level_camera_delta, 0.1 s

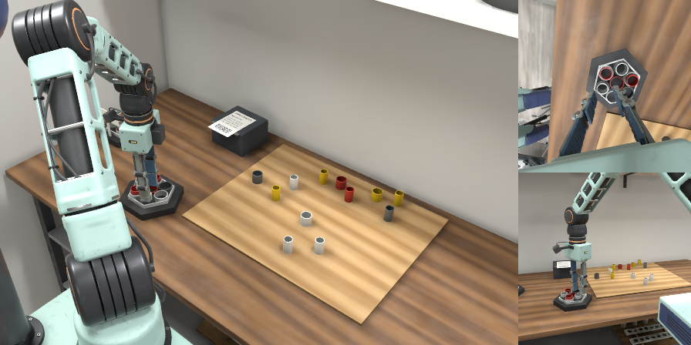R -255 829 1053, 0 100 0, 19 0 98, 39. Base. Camera 907, 1 60 80, 100 -1 0

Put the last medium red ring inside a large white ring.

R539489507500512500500 B500500500
